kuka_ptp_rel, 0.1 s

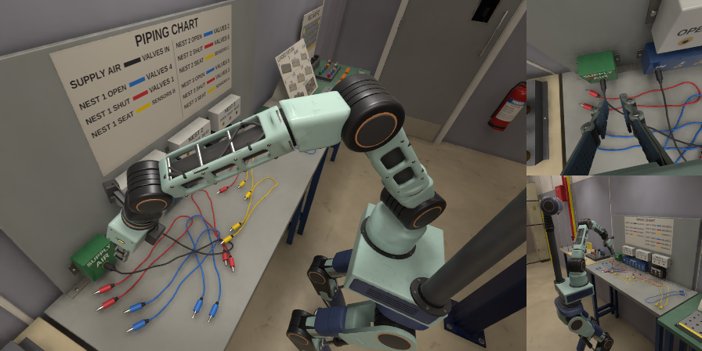R joints -44 38 -8 79 -13 43 41, 595 378 130, 43 5 -90, 10 -99 0, 24. Torso joints 327. Base. Camera 204 568 696, 27 -69 -67, -90 -43 8

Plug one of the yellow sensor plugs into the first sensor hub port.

PTP_REL {A1 3.90, A2 -3.86, A3 2.38, A4 5.33, A5 1.09, A6 -2.73, A7 -6.89}
GRIP(25.0)
